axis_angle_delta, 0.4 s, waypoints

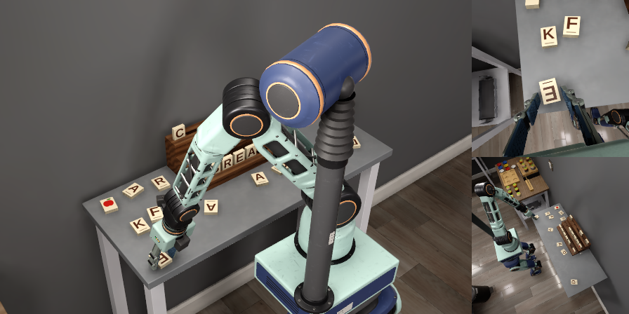R 334 288 26, 35 4 -93, 12 -99 0, 53. Base. Camera -667 789 1245, 63 -47 -62, -59 -80 0

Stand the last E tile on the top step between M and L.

position: 0.0 0.0 0.0; gripper: 3.0
base: 0.0 0.1 0.0
